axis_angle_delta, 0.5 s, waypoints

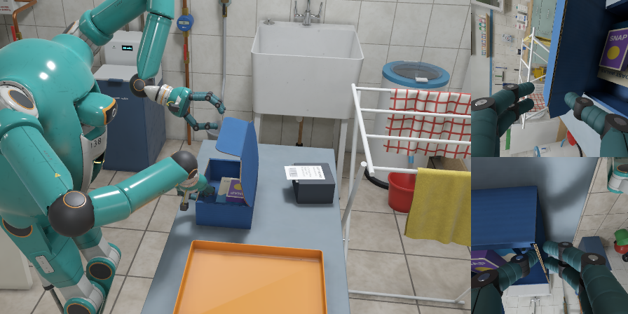R 431 -67 76, 0 62 -78, -100 2 1, 4, tips 0 -21 144, 12 0 145, -12 0 145. L 472 75 249, 94 -9 -33, -34 -10 -94, 38, tips 0 28 145, 12 -27 147, -12 -27 147. Base. Camera 652 -1233 902, -8 86 -51, 99 10 2

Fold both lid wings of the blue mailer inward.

right position: 2.0 -4.8 5.4; rotation: -0.13 -0.45 -0.88 2.2; gripper: 4.1; thumb: 0.0 -0.8 0.1; index: 0.0 2.6 0.2; middle: 0.0 2.6 0.1
left position: 3.2 8.2 0.4; rotation: -0.44 0.87 -0.21 25.7; gripper: 3.8; thumb: 0.0 0.0 0.0; index: 0.0 0.0 0.0; middle: 0.0 0.0 -0.1
base: 0.0 0.0 0.0
